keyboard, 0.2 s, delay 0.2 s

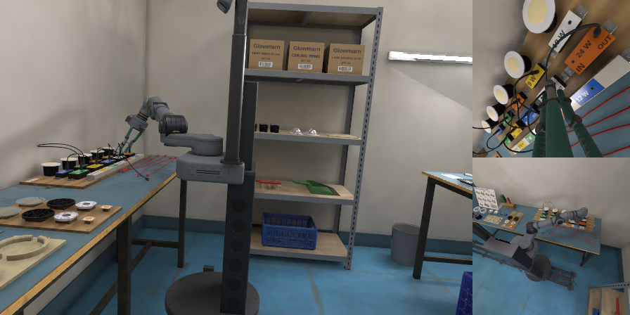R -628 286 1853, -46 87 -16, 19 28 94, 24. Base. Camera 1124, 1 16 99, 100 -6 0

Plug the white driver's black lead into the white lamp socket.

> d32 r37 s14 i1 e5 l7
